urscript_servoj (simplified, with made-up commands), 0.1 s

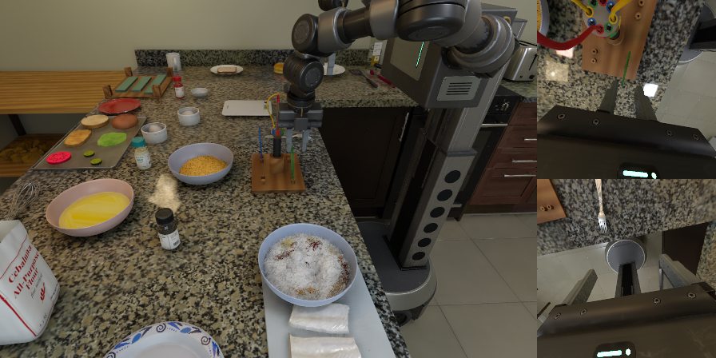R joints 131 15 -106 129 -61 27 -154, 376 -94 254, 0 0 -100, 0 -100 0, 110. L joints 116 36 -126 102 -61 19 62, 536 283 146, 0 -11 -99, -100 4 0, 29. Torso joints 806. Camera 681 1016 559, -8 -81 -58, -100 9 1
right: servoj([2.2789, 0.2573, -1.8476, 2.2485, -1.0625, 0.4783, -2.6921])
right: rq_move(0)
left: servoj([2.0295, 0.6335, -2.1942, 1.7780, -1.0687, 0.3394, 1.0796])
left: rq_move(188)
set_torso([0.806])

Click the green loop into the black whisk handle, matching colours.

left: servoj([2.0207, 0.6360, -2.1941, 1.7814, -1.0628, 0.3276, 1.0827])
